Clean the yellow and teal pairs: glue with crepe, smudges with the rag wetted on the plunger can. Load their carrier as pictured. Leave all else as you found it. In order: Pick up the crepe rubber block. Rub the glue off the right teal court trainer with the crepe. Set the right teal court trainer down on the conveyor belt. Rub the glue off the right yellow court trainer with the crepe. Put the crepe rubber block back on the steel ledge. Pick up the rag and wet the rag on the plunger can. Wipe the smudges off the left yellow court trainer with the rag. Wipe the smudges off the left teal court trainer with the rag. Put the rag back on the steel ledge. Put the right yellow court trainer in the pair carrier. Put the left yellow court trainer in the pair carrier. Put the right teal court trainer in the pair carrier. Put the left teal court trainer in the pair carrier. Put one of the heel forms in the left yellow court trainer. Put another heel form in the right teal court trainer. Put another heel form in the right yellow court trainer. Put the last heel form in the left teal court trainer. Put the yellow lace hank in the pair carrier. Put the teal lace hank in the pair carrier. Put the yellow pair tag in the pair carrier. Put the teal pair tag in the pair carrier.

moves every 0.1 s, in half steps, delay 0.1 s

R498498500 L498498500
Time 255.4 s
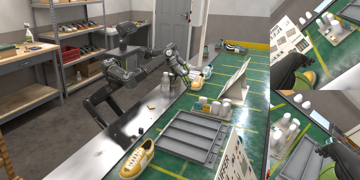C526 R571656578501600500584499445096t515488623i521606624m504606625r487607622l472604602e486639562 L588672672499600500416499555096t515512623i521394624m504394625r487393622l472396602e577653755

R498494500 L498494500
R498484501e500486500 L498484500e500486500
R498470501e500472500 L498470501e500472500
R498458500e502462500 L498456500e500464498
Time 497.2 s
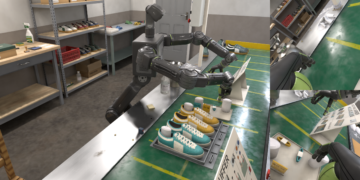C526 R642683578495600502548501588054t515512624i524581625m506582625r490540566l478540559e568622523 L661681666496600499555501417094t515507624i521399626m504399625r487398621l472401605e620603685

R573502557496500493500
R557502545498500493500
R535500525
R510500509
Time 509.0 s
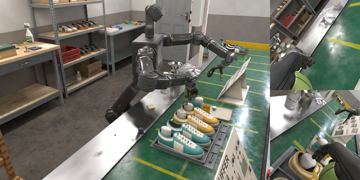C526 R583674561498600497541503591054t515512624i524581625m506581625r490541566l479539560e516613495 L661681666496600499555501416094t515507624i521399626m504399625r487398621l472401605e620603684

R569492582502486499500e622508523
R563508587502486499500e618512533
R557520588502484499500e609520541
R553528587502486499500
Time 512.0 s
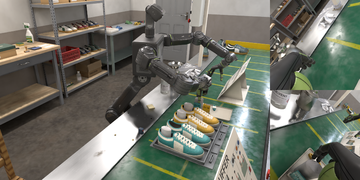C526 R609694595500600500523500597045t516517624i524576625m506577625r490541566l479539560e558628515 L661681666496600499555501417094t515507624i521399626m504399625r487398621l472401605e620603685

Rt499507500i500494500m500493500
Rt500507499i500497499m500497499r500500499l500500499
Rt502522494i499490497m500491496r500500497l500501498
R498498500t504536486i498483495m499483493l501500497
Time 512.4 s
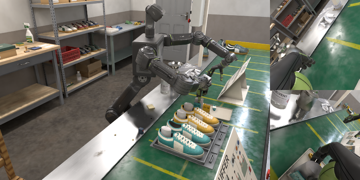C526 R608694595500600500523500597030t515524624i524569625m506570625r490541565l479539559e558628515 L661681666496600499555501417094t515507624i521399626m504399625r487398621l472401605e620603684

Rt505538483i498481494m499482492r500500497l501501497
Rt504537484i497479493m499480492r500500497
Rt504534486i497480494m500481493r500500497l500500498
Rt503531488i498481495m500482494r500500497l500500498
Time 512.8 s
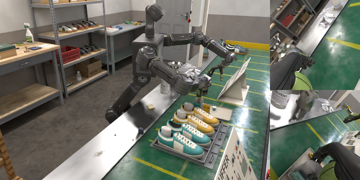C526 R609694595500600500523500597027t516527623i523568625m506569624r490541561l479540555e558628515 L661681666496600499555501417094t515507624i521399626m504399625r487398621l472401605e620603684

Rt503528490i499485496m500486495r500500497l500500498
Rt502524492i499488497m500489496l500501498
R498496500t501517495i498491498m500492497r500501497l500501498
R498476500t500512497i499494498m500494498l500501498e503484497
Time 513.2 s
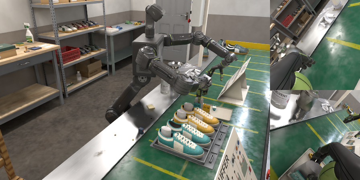C526 R609694595500600500523500597027t515526624i524568625m507569625r490541558l479540553e558628515 L661681666496600499555501417094t515507624i521399626m504399625r487398621l472401605e620603684

R498450501t500510498i499494499m500495499e504468493
R496424501t501511497i499493498m499494498r499501499l500501499
R494406499t501516496i499492498m499492497
R480402487500502500500t502518495i499491498m500491497r499502499
